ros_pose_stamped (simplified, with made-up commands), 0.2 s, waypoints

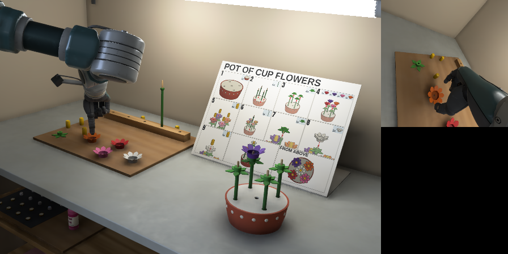R 477 -243 60, 2 1 -100, 89 45 2, 38, tips 15 10 125, 15 83 126, 6 44 74, -10 40 66, -21 39 59. Base. Camera -699 -898 543, 90 26 -34, 29 -96 3
pose: {position: {x: 0.4765, y: -0.2425, z: 0.0599}, orientation: {x: 0.524, y: 0.852, z: 0.006, w: 0.005}}
gripper: {position: 0.0379}
thumb: {thumb_x: 0.0147, thumb_y: 0.0104, thumb_z: 0.1247}
index: {index_x: 0.0149, index_y: 0.0830, index_z: 0.1257}
middle: {middle_x: 0.0060, middle_y: 0.0436, middle_z: 0.0740}
ring: {ring_x: -0.0096, ring_y: 0.0404, ring_z: 0.0660}
little: {little_x: -0.0211, little_y: 0.0390, little_z: 0.0594}
base: {forward: 0.0000, left: 0.0000, turn_left: 0.000}

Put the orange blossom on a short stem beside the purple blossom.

pose: {position: {x: 0.4735, y: -0.2416, z: 0.0493}, orientation: {x: 0.524, y: 0.852, z: 0.006, w: 0.005}}
thumb: {thumb_x: 0.0148, thumb_y: 0.0098, thumb_z: 0.1247}
index: {index_x: 0.0149, index_y: 0.0832, index_z: 0.1257}
middle: {middle_x: 0.0060, middle_y: 0.0437, middle_z: 0.0734}
ring: {ring_x: -0.0097, ring_y: 0.0404, ring_z: 0.0654}
little: {little_x: -0.0209, little_y: 0.0390, little_z: 0.0595}
